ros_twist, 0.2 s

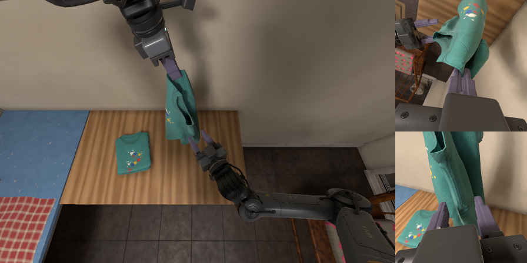R 434 2 390, 84 49 -24, 51 -86 0, 45. L 531 61 614, 0 -26 -97, 97 25 -7, 2. Base. Head 0 66. Camera 219 0 925, 41 0 -91, 0 -100 0

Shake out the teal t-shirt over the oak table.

right_twist: {linear: {x: 0.060, y: 0.037, z: -0.016}, angular: {x: 0.00, y: 0.00, z: -0.04}}
right_gripper: {position: 0.045}
left_twist: {linear: {x: 0.000, y: 0.000, z: 0.000}, angular: {x: 0.00, y: 0.00, z: 0.00}}
left_gripper: {position: 0.000}
cmd_vel: {linear: {x: 0.000, y: 0.000}, angular: {z: 0.00}}
head: {pan: 0.00, tilt: 0.00}
